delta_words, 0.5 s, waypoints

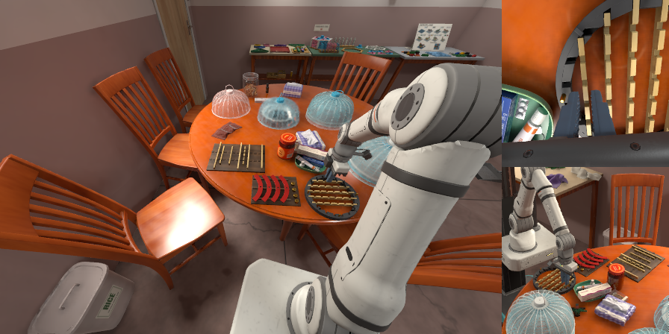R 336 556 459, 0 100 0, -5 0 -100, 13. Camera 597, 0 73 68, 100 0 0

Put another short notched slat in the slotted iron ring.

R left 75 up 39 away 33 ccw 18
